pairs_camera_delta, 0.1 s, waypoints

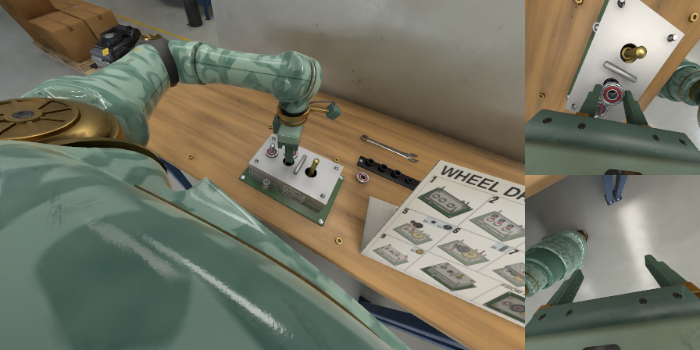R 445 512 178, 1 50 86, 77 55 -32, 110. L 82 -67 496, 11 52 85, -29 83 -47, 40. Base. Head 40 60. Camera 539, 0 -50 -87

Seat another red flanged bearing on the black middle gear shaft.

R: position x=+0 y=+0 z=+0 rotation rx=+0.2 ry=+0.5 rz=+0.6 | L: position x=+0 y=+0 z=+1 grip=-10 | base forward=+1 left=+0 turn_left=+0.0
